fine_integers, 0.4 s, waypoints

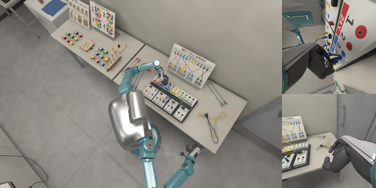R 380 -321 1059, 6 71 -70, 100 -8 0, 9, tips 17 30 106, 18 64 108, 6 44 74. L 477 295 910, 61 -50 -61, 63 78 -1, 2, tips 17 -34 106, 19 -58 107, 7 -43 69. Base. Camera 134 -380 2387, 3 41 -91, 93 -35 -13
37960,-32106,105857,-18355,-16984,-7672,907,1740,2983,10642,1762,6413,10768,633,4366,7445,47729,29488,90957,7451,21324,-3719,189,1655,-3375,10616,1867,-5778,10714,661,-4349,6925,0,0,0

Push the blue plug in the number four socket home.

37973,-32110,105867,-18356,-16984,-7676,892,1737,3019,10596,1756,6377,10714,551,4382,7419,47728,29671,91566,7438,21299,-3724,891,1855,-2975,10716,1767,-6278,10814,658,-4353,7365,-5,-12,-4
